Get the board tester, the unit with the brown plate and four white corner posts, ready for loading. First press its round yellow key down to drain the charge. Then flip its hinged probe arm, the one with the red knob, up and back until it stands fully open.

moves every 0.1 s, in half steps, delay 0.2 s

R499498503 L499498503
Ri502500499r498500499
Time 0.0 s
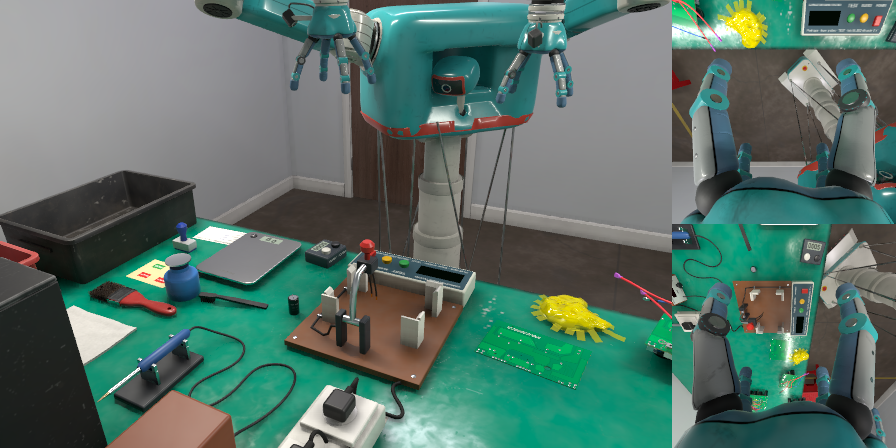C525 R496536483501600500596499528126t500427623i572500623m500572623r428500623e439496529 L590546490500600501404500471126t500573623i573500623m500427623r427500623e650501528

Ri509500496r491500496
Ri512500494r488500494
Ri520500487r480500487
hold
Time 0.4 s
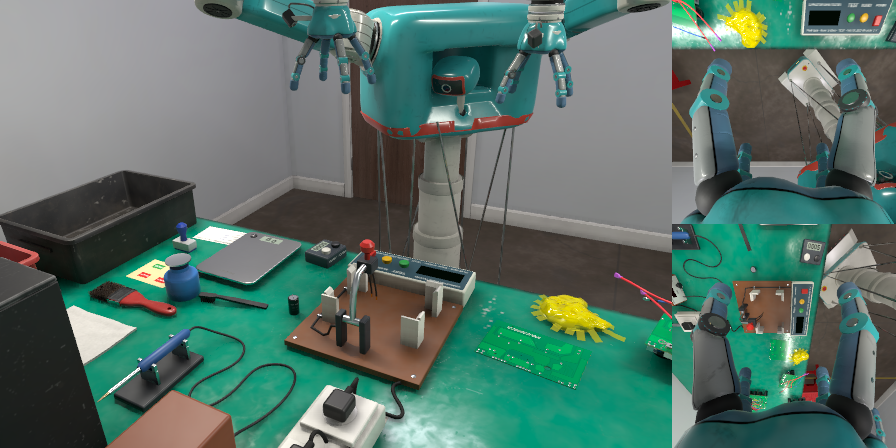C525 R496537484501600500596499528126t500427623i575500622m500572623r425500622e439496529 L590546490500600501404500471126t500573623i573500623m500427623r427500623e650501528

hold
Ri506500496r494500496
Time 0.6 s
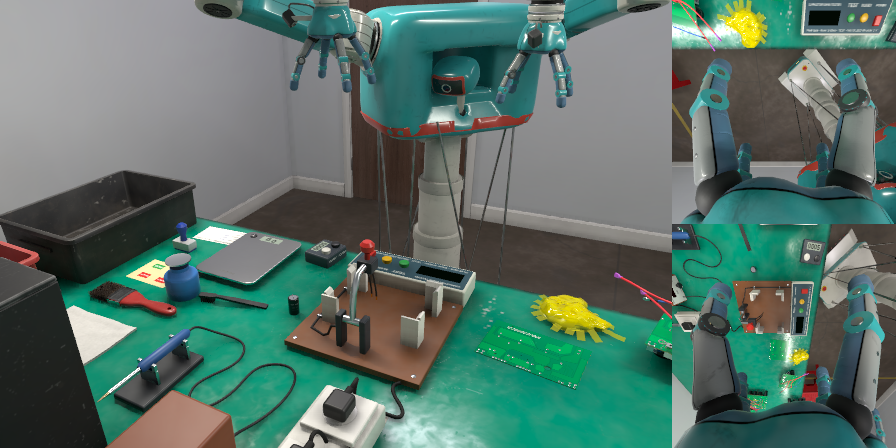C525 R496537484501600500596499528126t500427623i585500617m500572623r415500617e439496529 L590546490500600501404500471126t500573623i573500623m500427623r427500623e650501528

hold
Rt500501500m500499500
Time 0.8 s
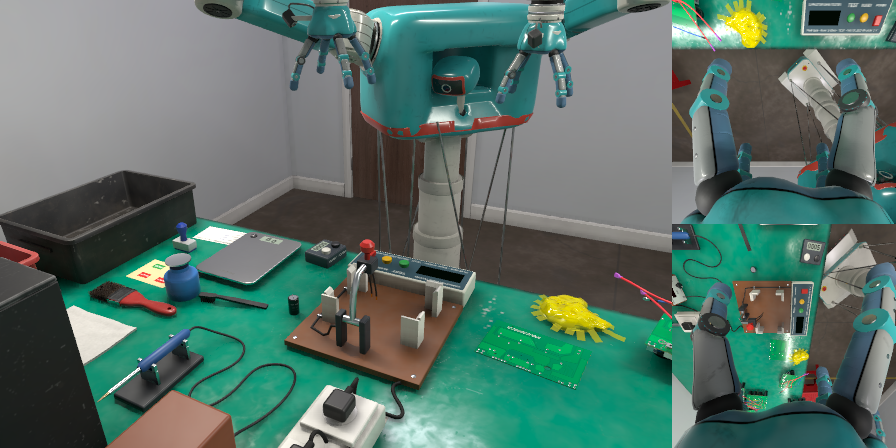C525 R496537484501600500596499528126t500427623i592500612m500572623r408500612e439496529 L590546490500600501404500471126t500573623i573500623m500427623r427500623e650501528

R506510503499500498500t500509500m500491500
R517532507500500496500t500512500m500488500
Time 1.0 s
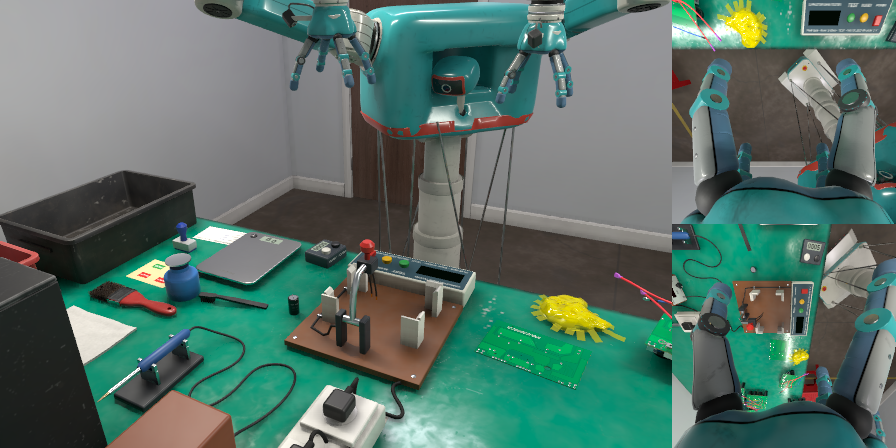C525 R496537484501600500596499528126t500427623i596500609m500572623r404500609e439496529 L590546490500600501404500471126t500573623i573500623m500427623r427500623e650501528

R529556512502500492500t500511500m500489500
R539574513504500491500t500508499m500490499
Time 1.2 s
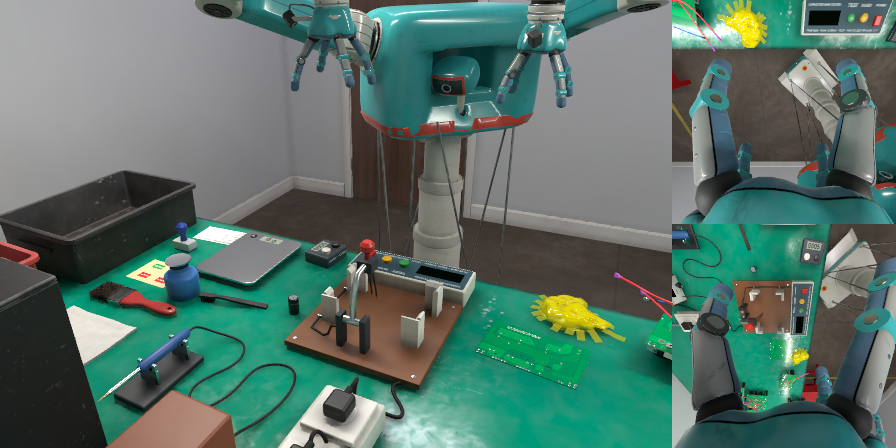C525 R496538484501600500596499528126t500430623i596500608m500569624r404500608e439496529 L590546490500600501404500471126t500573623i573500623m500427623r427500623e650501528

R541584514503500489500t500506500m500490500
R541586514502500487500t500505500m500489500
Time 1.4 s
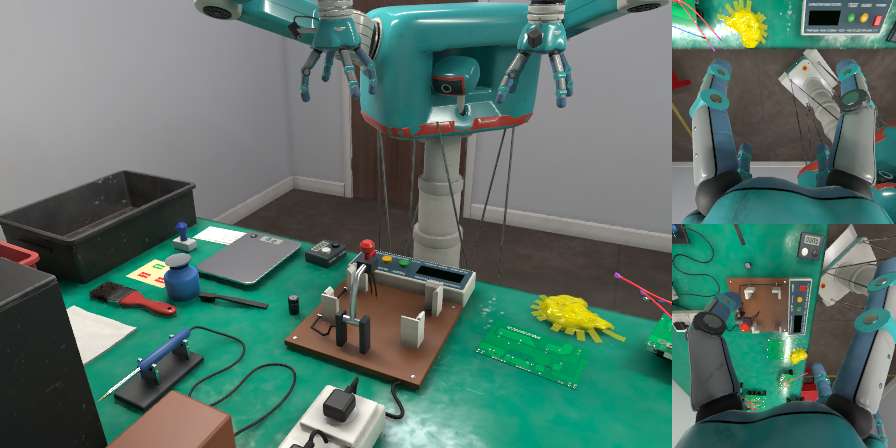C525 R499544485504600501596496528108t500439623i596500608m500561624r404500608e439497529 L590546490500600501404500471126t500573623i573500623m500427623r427500623e650501528

R540586515502500487500t500506500m500495500
R540584515503500489500t500507500m500496500
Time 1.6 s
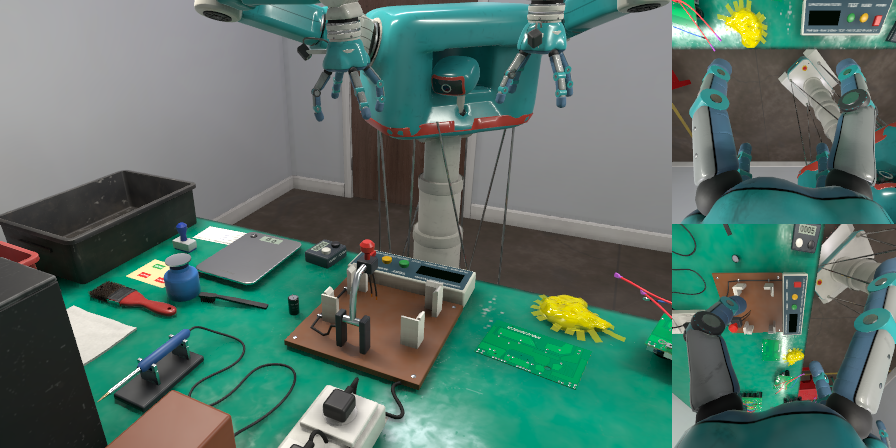C525 R504553486507600502596492528098t500443623i596500608m500555623r404500608e440499527 L590546490500600501404500471126t500573623i573500623m500427623r427500623e650501528

R540586515503500489500t500503500m500499500
R539586513501500488500t500506500i498500502m500483498r502500502e518520466
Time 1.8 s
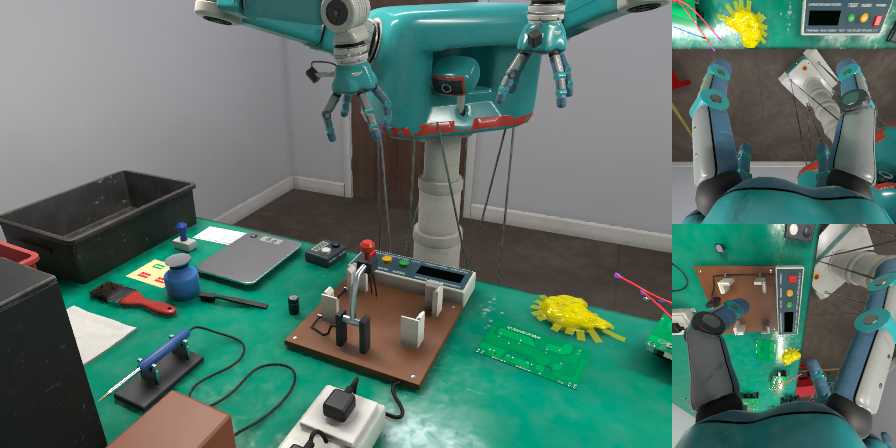C525 R508563488512599504595488528090t500446623i596500608m500550623r404500608e440501524 L590546490500600501404500471126t500573623i573500623m500427623r427500623e650501528

R539588513501500488500t500500499i501500500m500498500r499500500
R539586513503500489500t500502500
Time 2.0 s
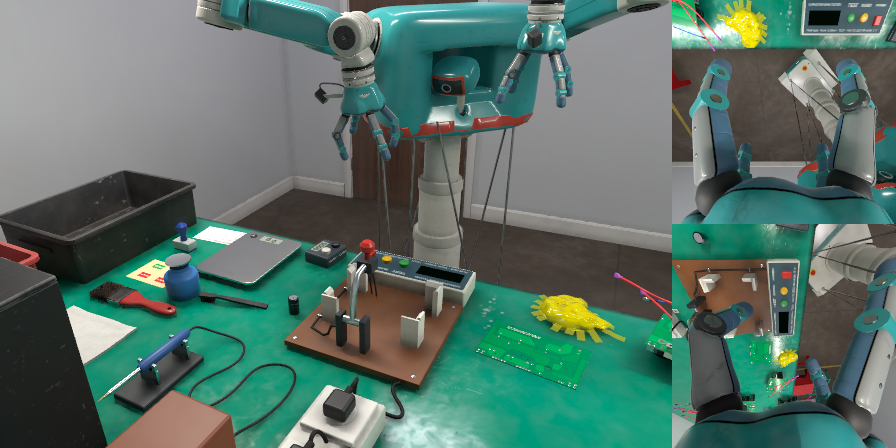C525 R513572489515599505595484527085t500450623i596500608m500549623r404500608e442503520 L590546490500600501404500471126t500573623i573500623m500427623r427500623e650501528

R536586513503500489500t500501500
R535588511502500487500
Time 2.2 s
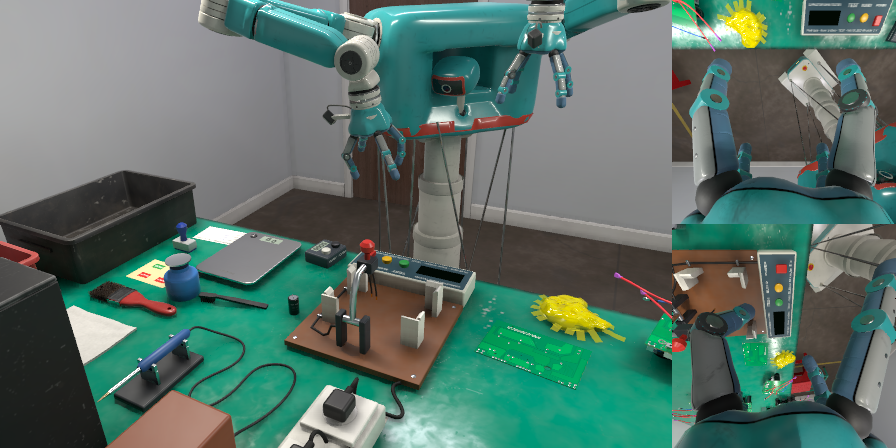C525 R516580490519598505594481528076t500452623i596500609m500542623r404500609e444505516 L590546490500600501404500471126t500573623i573500623m500427623r427500623e650501528

R534588514502500487500
R532586513502500490500
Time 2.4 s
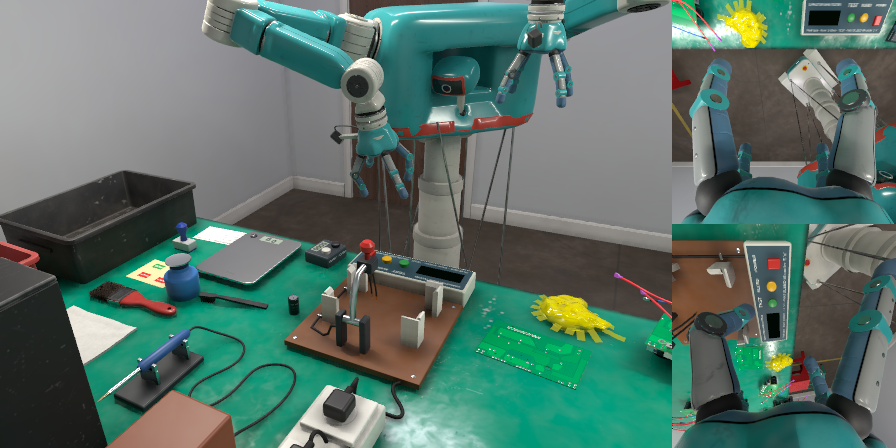C525 R521592492523597507593476527080t500452623i596500609m500546623r404500609e446510512 L590546490500600501404500471126t500573623i573500623m500427623r427500623e650501528

R526576511502500492500
R519560506501500493500e518538479
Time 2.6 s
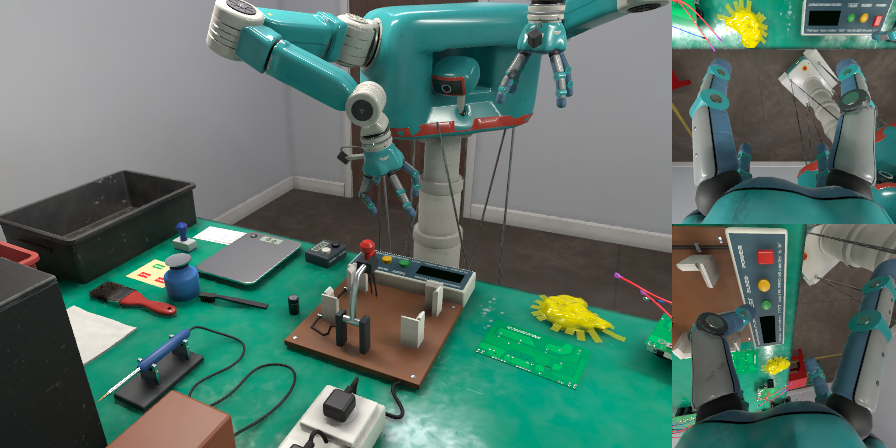C525 R524600493527596508592472527080t500453623i595500609m500546623r404500609e449516507 L590546490500600501404500471126t500573623i573500623m500427623r427500623e650501528

R511536503500500496500e511520487
hold
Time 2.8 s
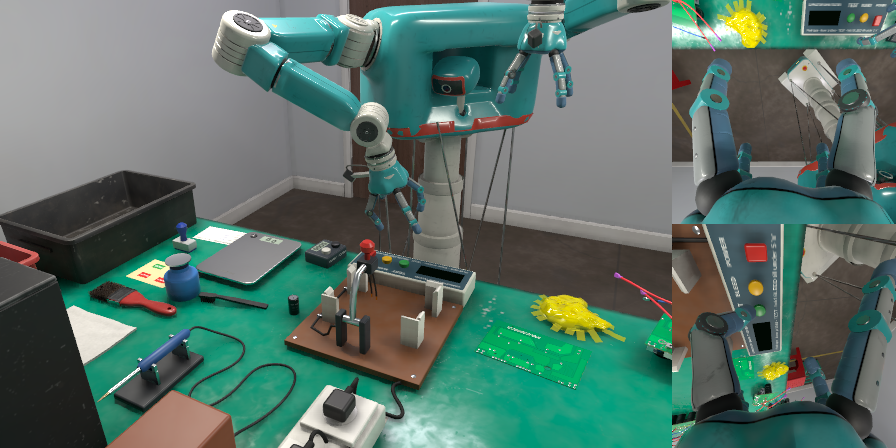C525 R528611495531595510591468527080t500453623i595500609m500547623r405500609e452522504 L590546490500600501404500471126t500573623i573500623m500427623r427500623e650501528

hold
hold
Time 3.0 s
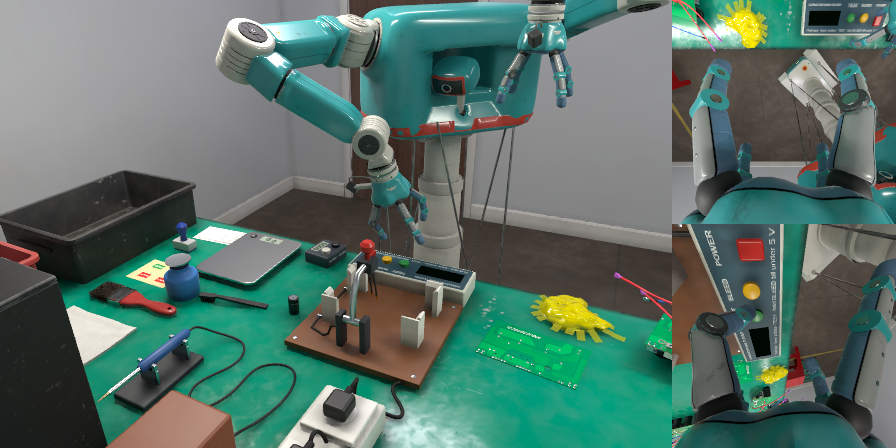C525 R530616495532594510590466527080t500453623i595500609m500547623r405500609e453524502 L590546490500600501404500471126t500573623i573500623m500427623r427500623e650501528

hold
hold
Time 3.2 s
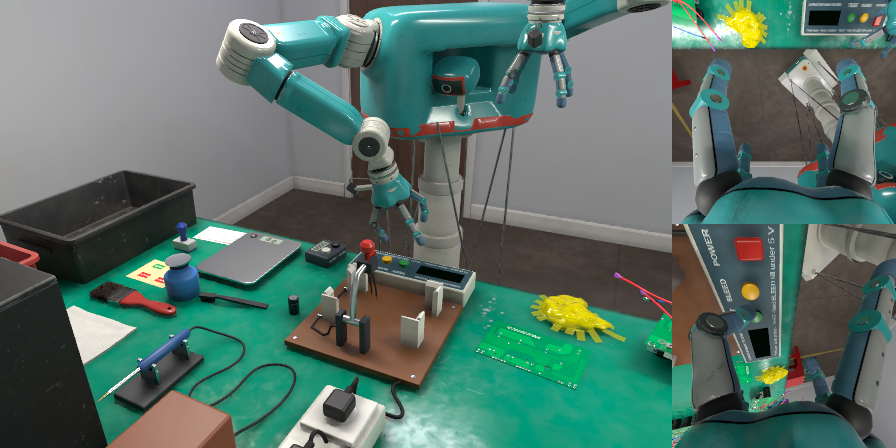C525 R530616495533594510590466527080t500453623i595500609m500547623r405500609e453524502 L590546490500600501404500471126t500573623i573500623m500427623r427500623e650501528

hold
R499496503
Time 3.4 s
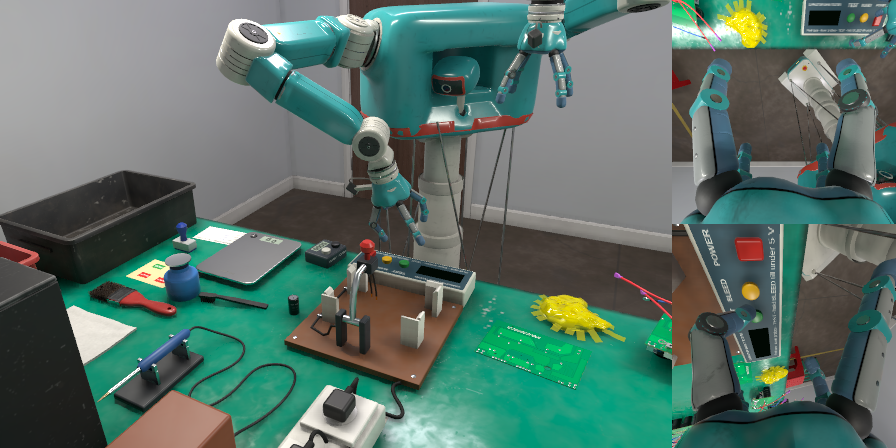C525 R530616495533594510590466527080t500453623i595500609m500547623r405500609e453524502 L590546490500600501404500471126t500573623i573500623m500427623r427500623e650501528

hold
hold
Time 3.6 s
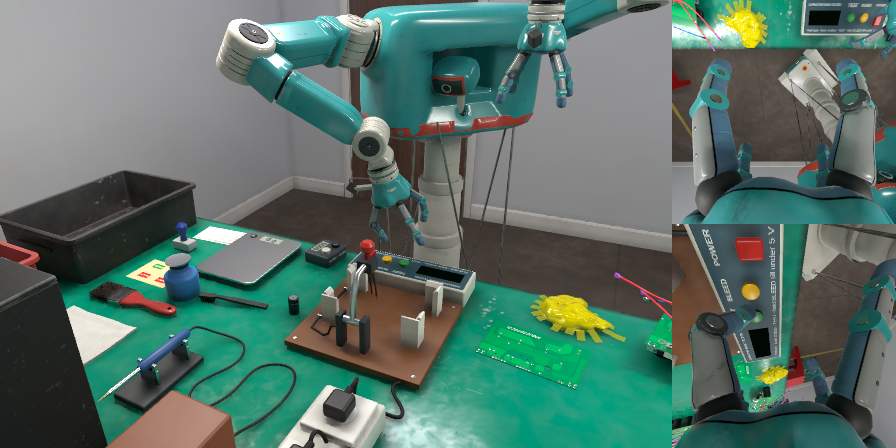C525 R530616495532594510590466527080t500453623i595500609m500547623r405500609e453524502 L590546490500600501404500471126t500573623i573500623m500427623r427500623e650501528

R501500502
R501518502
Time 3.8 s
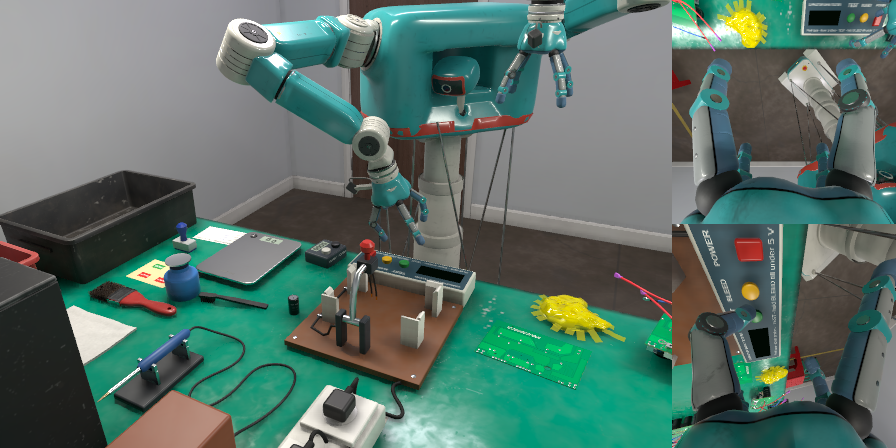C525 R530616495532594510590466527080t500453623i595500609m500547623r405500609e453524503 L590546490500600501404500471126t500573623i573500623m500427623r427500623e650501528

R502538504
R502540504
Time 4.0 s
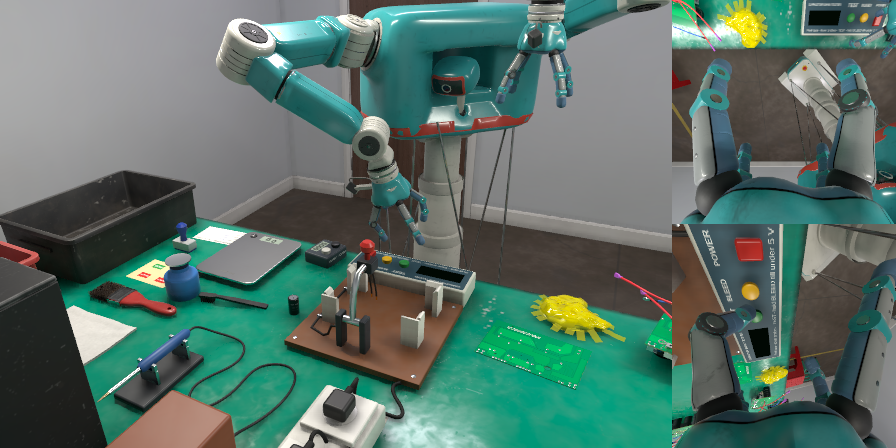C525 R530616495532594510590466527080t500453623i595500609m500547623r405500609e453524502 L590546490500600501404500471126t500573623i573500623m500427623r427500623e650501528

R501530502
R501520502
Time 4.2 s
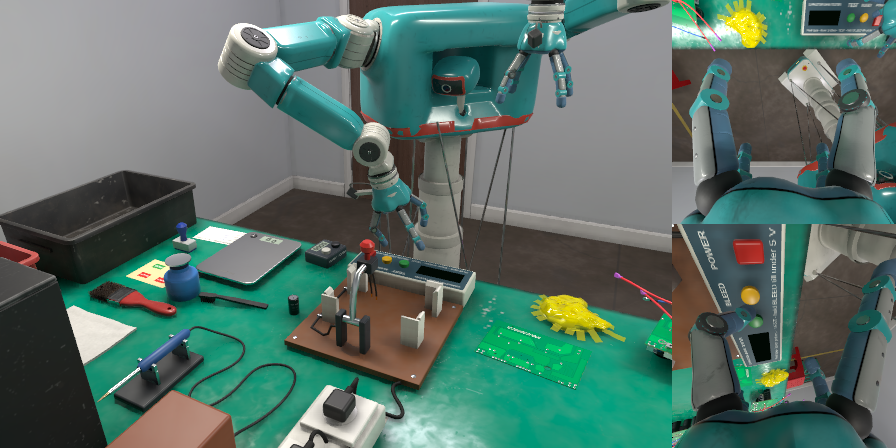C525 R530621495532594510590466527080t500453623i595500609m500547623r405500609e454527502 L590546490500600501404500471126t500573623i573500623m500427623r427500623e650501528

R498516501
R498512501
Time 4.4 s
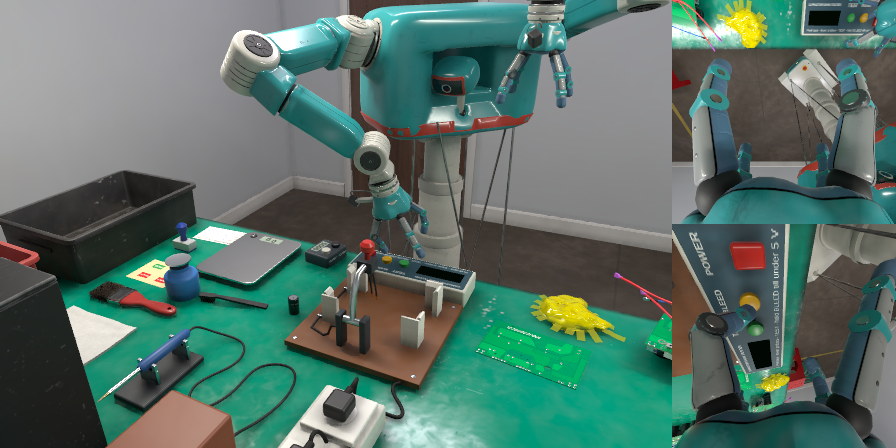C525 R530624495532594510590466527080t500453623i595500609m500547623r405500609e455530501 L590546490500600501404500471126t500573623i573500623m500427623r427500623e650501528

R499508503
R501504502
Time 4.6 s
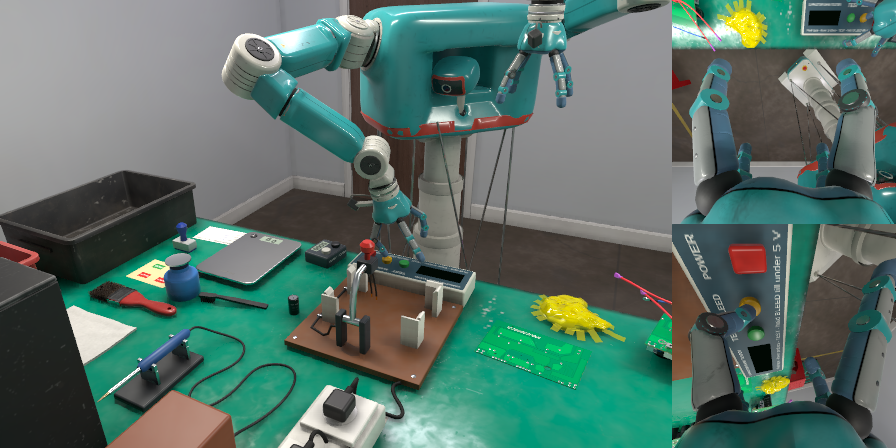C525 R530626495532594510590466527080t500453623i595500609m500547623r405500609e456531501 L590546490500600501404500471126t500573623i573500623m500427623r427500623e650501528

hold
hold
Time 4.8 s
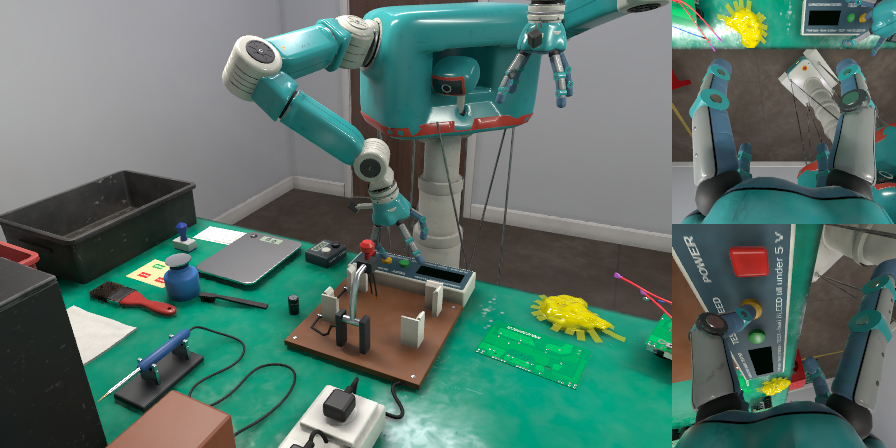C525 R530627495532594510590466527080t500453623i595500609m500547623r405500609e456532501 L590546490500600501404500471126t500573623i573500623m500427623r427500623e650501528

R495476496492498498500t500509500i501500499m500492500r499500499
R488452486483498498500t500512500m500488500
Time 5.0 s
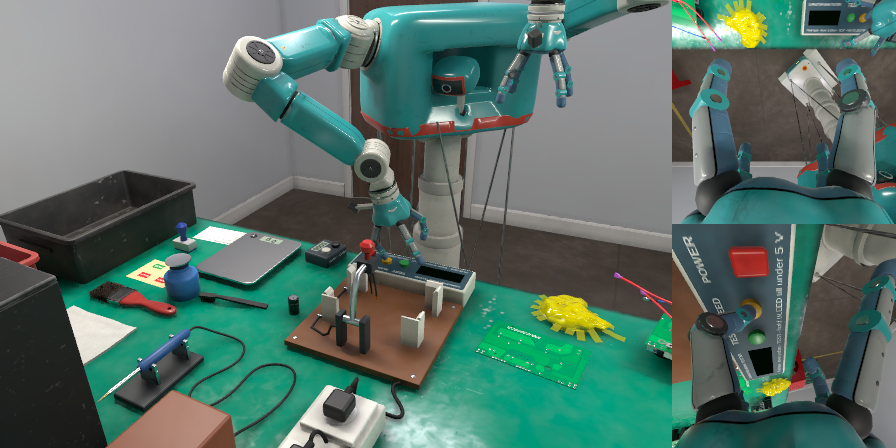C525 R530628495532594510590467527080t500454623i595500609m500547623r405500609e456532500 L590546490500600501404500471126t500573623i573500623m500427623r427500623e650501528

R479436468475496500500t500512500m500488500e469452523
R468428452469494501500t500501500m500498500e470444529 L499496503
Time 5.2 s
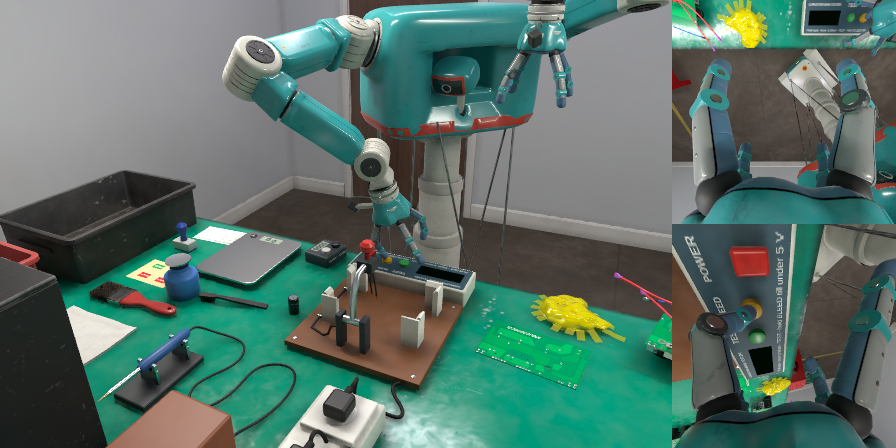C525 R530627495532594509590467527079t500454623i595500609m500547623r405500609e455531501 L590546490500600501404500471126t500573623i573500623m500427623r427500623e650501528

R461432439467494502500t500510498i500500499m500485496r500500499
R456440435467494502500t500503500i501500499m500496500r499500499
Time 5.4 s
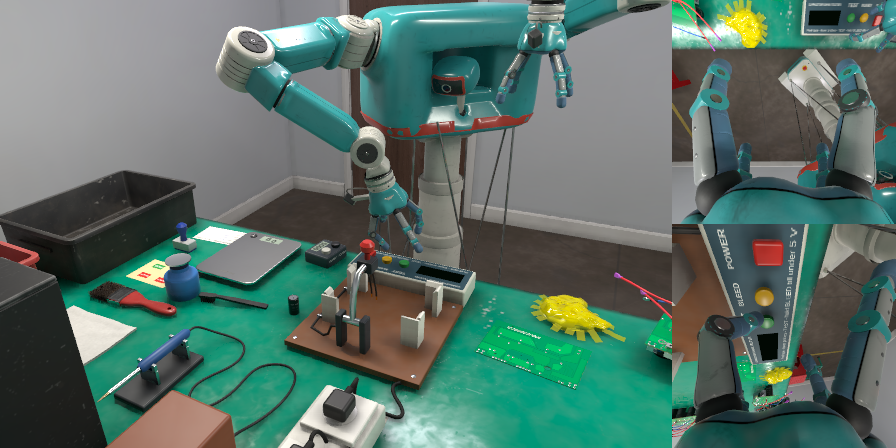C525 R528621493533595502590468531063t500463623i595500610m500539624r405500610e452526504 L590546490500600501404500471126t500573623i573500623m500427623r427500623e650501528

R455446431466494500500t500509498i501500499m500486497r499500499
R454448430466494500500t500521492i499500500m500472487r501500500
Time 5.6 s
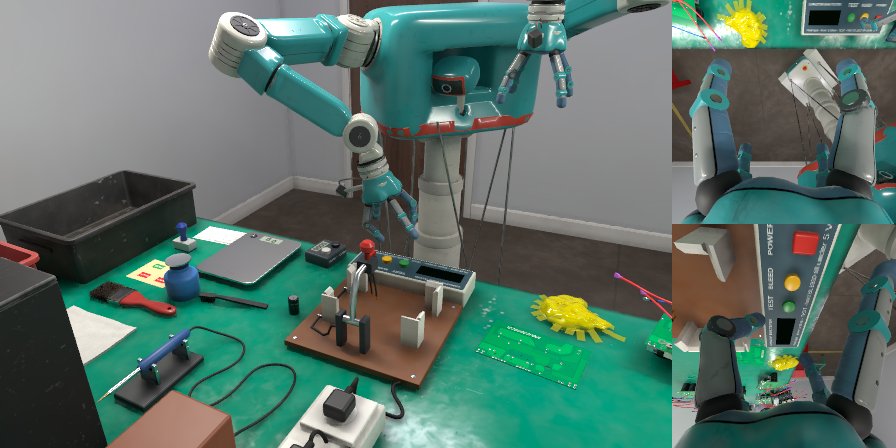C525 R523612484532594488589474538055t500466623i595500610m500534623r405500610e448520508 L590546490500600501404500471126t500573623i573500623m500427623r427500623e650501528

R451450429467494502500t500499501i503500497m500502501r497500497
R453452428467494502500i503500497r497500497
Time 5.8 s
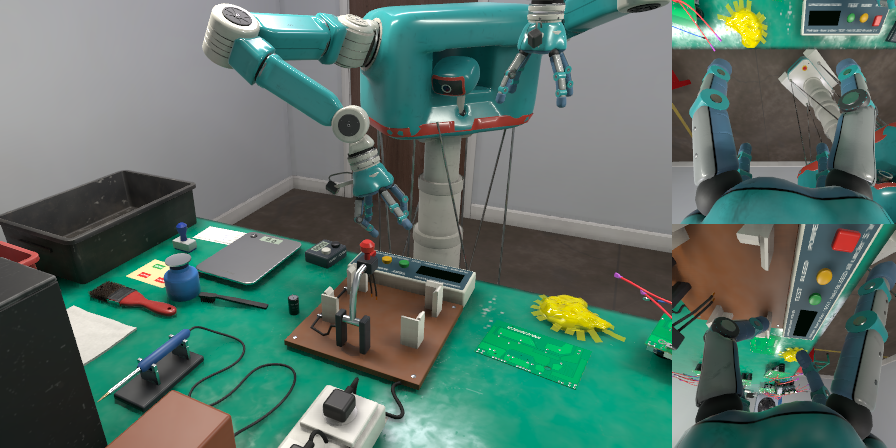C525 R520608479532593480588478542046t500470622i594500611m500530622r406500611e445517512 L590546490500600501404500471126t500573623i573500623m500427623r427500623e650501528

R452452426466494500500i502500498
R454454430468496499500i502500498
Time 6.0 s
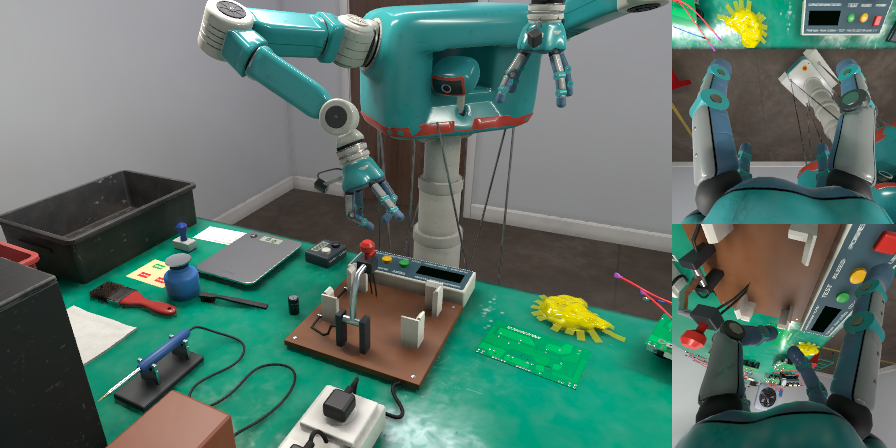C525 R515602470533589470587484546019t500482619i592500612m500514617r408500612e442514516 L590546490500600501404500471126t500573623i573500623m500427623r427500623e650501528

R462460445473496501500i502500498
R473470462480496501500i503500498
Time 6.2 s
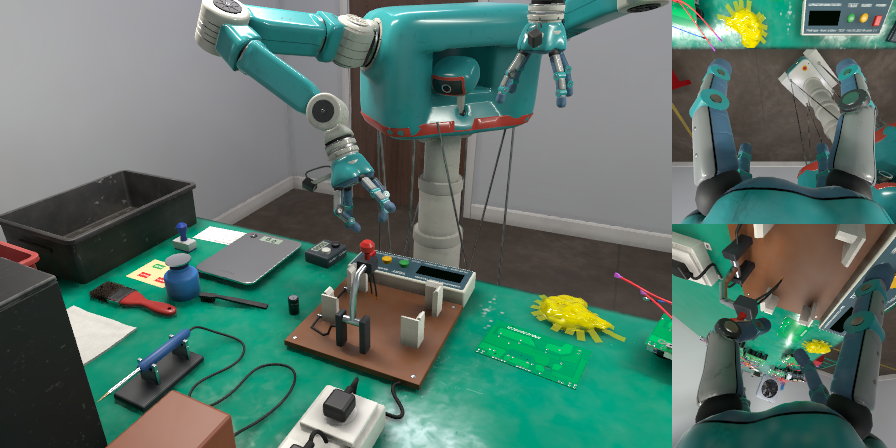C525 R508596460534584457586491551043t500471623i592500612m500527623r408500612e440513519 L590546490500600501404500471126t500573623i573500623m500427623r427500623e650501528

R487482480
R496492493497500499500
